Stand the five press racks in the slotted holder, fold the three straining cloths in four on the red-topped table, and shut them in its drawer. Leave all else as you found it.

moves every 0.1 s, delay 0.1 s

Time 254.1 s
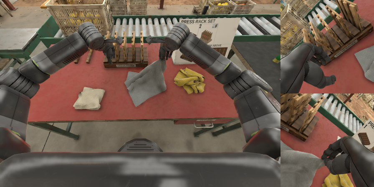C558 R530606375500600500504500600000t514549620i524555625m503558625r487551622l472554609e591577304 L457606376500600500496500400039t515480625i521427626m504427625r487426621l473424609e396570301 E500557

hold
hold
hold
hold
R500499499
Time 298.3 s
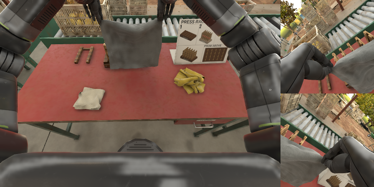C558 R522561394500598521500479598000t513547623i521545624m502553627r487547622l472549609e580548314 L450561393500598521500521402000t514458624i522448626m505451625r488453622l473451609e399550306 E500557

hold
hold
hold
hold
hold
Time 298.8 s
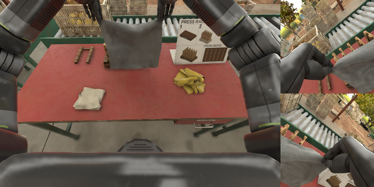C558 R522561394500598521500479598000t513547623i521545624m502553627r487547622l472549609e580548314 L450561393500598521500521402000t514458624i522448626m505451625r488453622l473451609e399550306 E500557

hold
hold
hold
hold
hold
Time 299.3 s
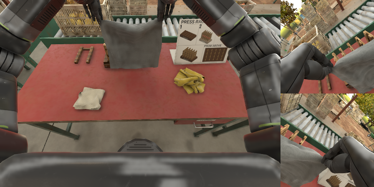C558 R522561394500598521500479598000t513547623i521545624m502553627r487547622l472549609e580548314 L450561393500598521500521402000t514458624i522448626m505451625r488453622l473451609e399550306 E500557

hold
hold
hold
hold
hold
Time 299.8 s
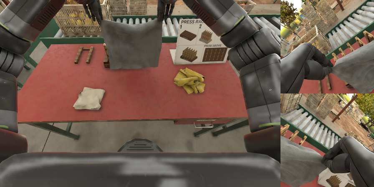C558 R522561394500598521500479598000t513547623i521545624m502553627r487547622l472549609e580548314 L450561393500598521500521402000t514458624i522448626m505451625r488453622l473451609e399550306 E500557

hold
hold
hold
hold
hold
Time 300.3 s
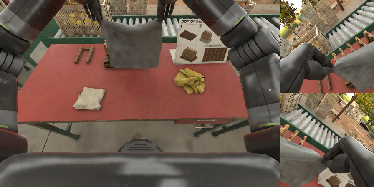C558 R522561394500598521500479598000t513547623i521545624m502553627r487547622l472549609e580548314 L450561393500598521500521402000t514458624i522448626m505451625r488453622l473451609e399550306 E500557

hold
hold
hold
hold
hold
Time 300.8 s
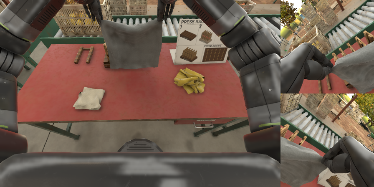C558 R522561394500598521500479598000t513547623i521545624m502553627r487547622l472549609e580548314 L450561393500598521500521402000t514458624i522448626m505451625r488453622l473451609e399550306 E500557

hold
hold
hold
hold
R502502494 L501502494
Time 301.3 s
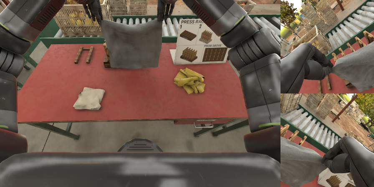C558 R522561394500598521500479598000t513547623i521545624m502553627r487547622l472549609e580548314 L450561393500598521500521402000t514458624i522448626m505451625r488453622l473451609e399550306 E500557

R504507488 L502507488499500500500
R506513481499500500500 L502513480
R507516476498500500500 L503516476498500501500
R506518474498500501500 L502518474498500501500
R505519474498500500500 L503519474498500500500
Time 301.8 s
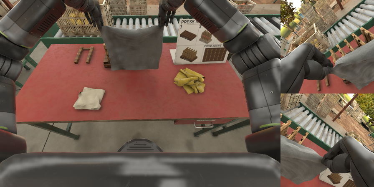C558 R524566388500598520500480598000t513547623i521545624m502553627r487547622l472549609e585552312 L451566386500598519500519402000t514457624i522448626m505451625r488453622l473451609e395553304 E500557

R504520475498500500500 L502520474498500500500
R502519475 L502520475
R501520475498499500500e513510492 L501520475e488507489
R502520475e513508492 L501520475498500500500
R502521475 L502521475
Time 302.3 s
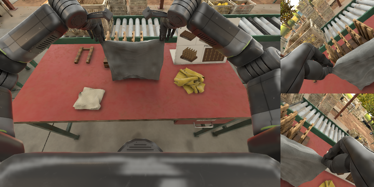C558 R525577375500599517500483599000t513547623i521545624m502553627r487547622l472549609e593559308 L452577374500598517500517402000t514457624i522448626m505451625r488453622l473451609e389558298 E500557

R502521475499500500500 L502521475
R501521475 L501520475499500500500
R501521476498500500500 L501520476
R502521476 L501521476498500500500
R502521476 L502521476
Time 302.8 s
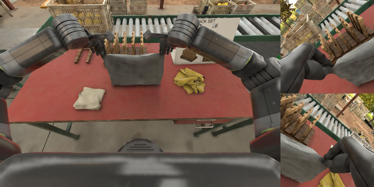C558 R526588363500599515500485599000t513547623i521545624m502553627r487547622l472549609e598565303 L452588361500599515500515401000t514457624i522448626m505451625r488453622l473451609e384562293 E500557

R501521476499500500500 L502521476
R502522476498500500500 L502522476499501500500
R502522476498500500500 L501522476498501500500
R502522476498500500500 L501522476498500500500
R501522477e506509492 L501522477498500500500e495506491
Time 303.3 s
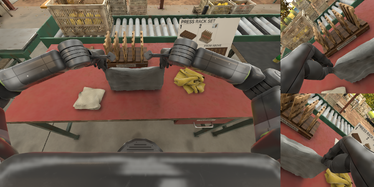C558 R527599351500599513500487599000t513547623i521545624m502553627r487547622l472549609e602571299 L453599349500599513499513401000t514457624i522448626m505451625r488453622l473451609e380567287 E500557

R501523477498500500500 L502523476498500500500e495506491
R501522477 L501521477
R502522476498500500500 L502522476498500500500
R502521477 L501522477
R501522477499500500500 L501522477
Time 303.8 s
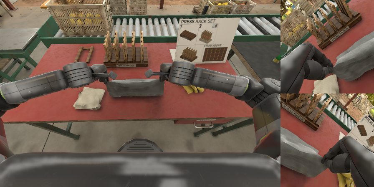C558 R527611339500599510500490599000t513547623i521545624m502553627r487547622l472549609e605577294 L453611338500599510500510401000t514457624i522448626m505451625r488453622l473451609e378571282 E500557

R501522477499500500500 L502521477499500500500
R502522477 L502521476498500500500
R502522477498500500500 L501522476
R501522476 L501523476499500500500
R501522477e502509490 L502522477499500500500
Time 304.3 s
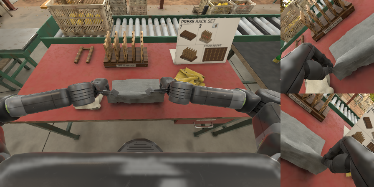C558 R528623328499600508500492600000t513547623i521545624m502553627r487547622l472549609e607583288 L454623326500600508500508400000t514457624i522448626m505451625r488453622l473451609e377577277 E500557

R502522476499500500500 L502522477498500500500
R502521477 L501521477
R502521476498500500500 L501521476499500500500e499508491
R501520475498500499500 L502520475498500500500
R501519475497500500500 L502519475497500500500
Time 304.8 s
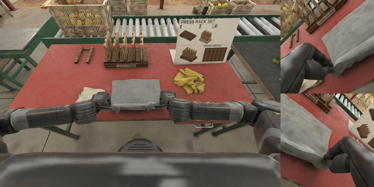C558 R528635316499600506500494600000t513547623i521545624m502553627r487547622l472549609e608589283 L454634314500600506500506400000t514457624i522448626m505451625r488453622l473451609e376582272 E500557

R501518475497500500500 L502517475497500500500
R502517475497500500500 L501516475497500500500
R502514478497500500500e501506492 L501513478497500500500
R501509484e501503496 L501509484
R501504492499500500500 L501505491
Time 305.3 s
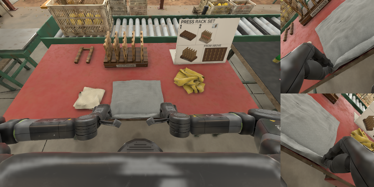C558 R529644303500600501500499600000t513547623i521545624m502553627r487547622l472549609e609594277 L455643301500600501500501400000t514457624i522448626m505451625r488453622l473451609e376587267 E500557

L500501498499500500500
hold
hold
hold
hold
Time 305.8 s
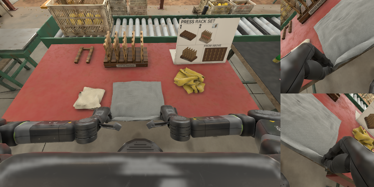C558 R529645301500600500500500600000t513547623i521545624m502553627r487547622l472549609e609594276 L455644299500600500500500400000t514457624i522447626m505451625r488453622l473451609e376587267 E500557

hold
R500501501 L500500501
hold
hold
hold
L500500501
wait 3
Rt508535478i497481489m503485491r500502500l500501500 Lt507461476i496526487m500511494r500499500l499498500
Rt505515491i499498498m502497496r499511501l498510501 Lt503481489i498508496m499498497r499491501l498490501
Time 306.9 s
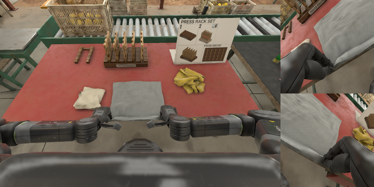C558 R529645301500600500500500600000t513547623i521546624m502553627r487547622l472549609e609594276 L455645299500600500500500400000t514457624i522447626m505451625r488453622l473451609e376587267 E500557

Rt503487501i500517502m501513500r499520500l499517501 Lt501509499i499490499m499488499r499481501l499479501
Rt502473502i500525501m501516499r500521501l501522500 Lt500522501i499481499m499483500r499478501l500478500
Rt502470503i500518501m501516498r501513499 Lt501526502i499481499m500482501r501486499
Rt500481502i499513500m501511499r501509499l501509499 Lt500518501m500486501r501491499l501492499
Rt500495500m500504499l500504499 Lt500506500i500496500m500493500
